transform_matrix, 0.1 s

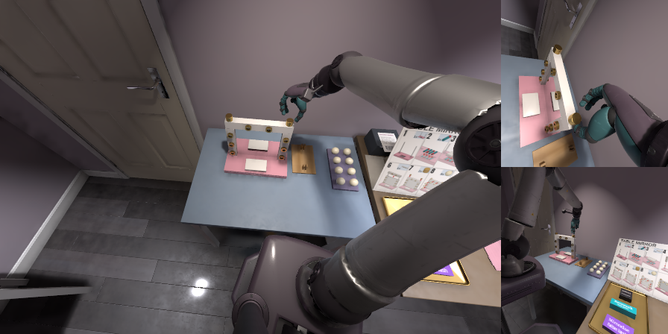R 530 226 291, 0 0 -100, 46 89 0, 39, tips 15 20 124, 24 74 126, 6 73 126, -10 40 66, -21 39 60. Base. Camera 6 179 745, 49 19 -85, 36 -93 0
matrix: -0.890 0.456 -0.001 0.530 0.456 0.890 0.001 0.226 0.001 0.000 -1.000 0.291; gripper: 0.039; thumb: 0.015 0.020 0.124; index: 0.024 0.074 0.126; middle: 0.006 0.073 0.126; ring: -0.010 0.040 0.066; little: -0.021 0.039 0.060
base: 0.000 0.000 0.000

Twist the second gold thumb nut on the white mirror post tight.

matrix: -0.877 0.480 -0.002 0.531 0.480 0.877 0.000 0.226 0.002 -0.001 -1.000 0.288; gripper: 0.035; thumb: 0.015 0.024 0.124; index: 0.024 0.072 0.126; middle: 0.006 0.071 0.126; ring: -0.010 0.040 0.065
